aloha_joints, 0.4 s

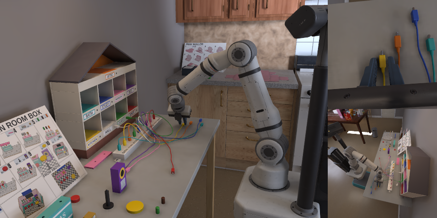R joints 6 15 114 -45 52 107, 523 -174 25, 6 -57 -82, -99 -11 0, 19. Torso joints 318. Base. Camera -14 1152 562, 42 -86 -31, -90 -43 -3
[0.104, 0.269, 1.988, -0.785, 0.915, 1.862, 0.17, 0.318, 0.000, 0.000, 0.000]

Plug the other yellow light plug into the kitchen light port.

[0.105, 0.280, 1.995, -0.794, 0.902, 1.875, 0.00, 0.318, 0.000, 0.000, 0.000]
